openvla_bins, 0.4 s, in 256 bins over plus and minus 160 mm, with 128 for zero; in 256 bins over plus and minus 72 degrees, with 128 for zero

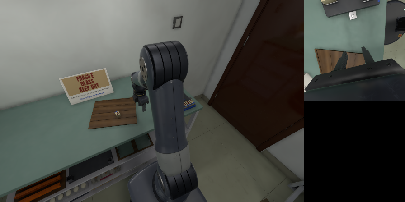R -65 37 766, 0 68 73, 52 63 -58, 46. Base. Head -26 47. Camera 1522, 0 -69 -73

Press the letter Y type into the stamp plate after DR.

53 133 127 128 124 124 107 128 128 128 128 128
